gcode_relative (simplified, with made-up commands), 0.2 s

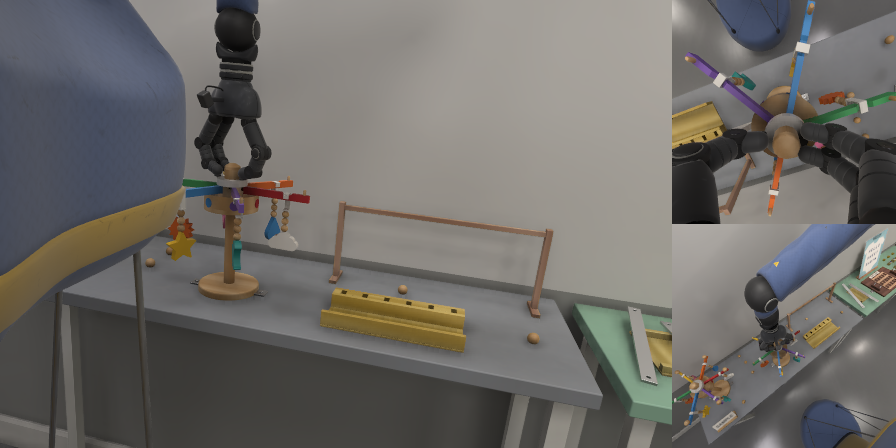R 657 3 231, 1 0 -100, 39 92 0, 35, tips 0 -29 158, 15 28 160, -15 28 161. Base. Camera -210 -390 404, 94 20 -26, 23 -97 9

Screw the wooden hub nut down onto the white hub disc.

G91 G1 X0.8 Y-0.3 Z-0.1 A0.0 B0.0 C2.5 S35.1
M100 (middle) 0.0 -1.0 -0.9
